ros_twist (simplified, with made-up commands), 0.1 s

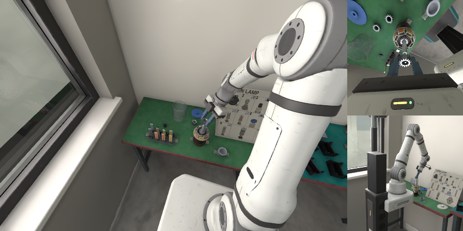R 434 145 965, -24 27 -93, -76 -64 1, 32. Base. Camera -6 172 1547, 58 18 -80, 30 -95 0

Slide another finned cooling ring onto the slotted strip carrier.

twist: {linear: {x: -0.004, y: -0.002, z: -0.135}, angular: {x: 0.00, y: 0.00, z: 0.00}}
gripper: {position: 0.000}
cmd_vel: {linear: {x: 0.000, y: 0.000}, angular: {z: 0.00}}
